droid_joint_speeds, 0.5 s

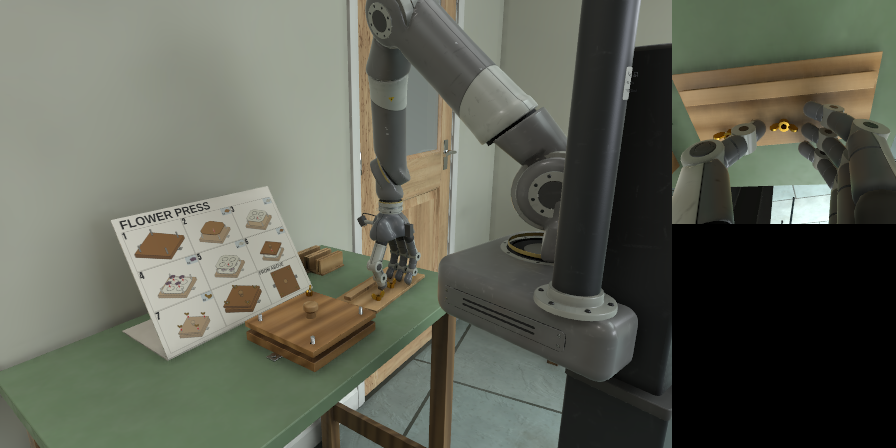R joints -27 38 -39 124 34 39 27, 493 -51 837, -1 0 -100, 16 -99 0, 46, tips 0 -36 176, 30 33 178, 0 33 178, -30 32 178. Torso joints 753. Base. Camera -293 671 1279, 79 -55 -27, -58 -81 -3

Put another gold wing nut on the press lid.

[0.02, 0.02, 0.02, 0.00, 0.03, -0.02, -0.01, 0.75, 0.000, 0.009, 0.000, 0.000, -0.007, 0.000, 0.000, -0.010, 0.000, 0.000, -0.010, 0.000, 0.000, 0.000, 0.000, 0.000]
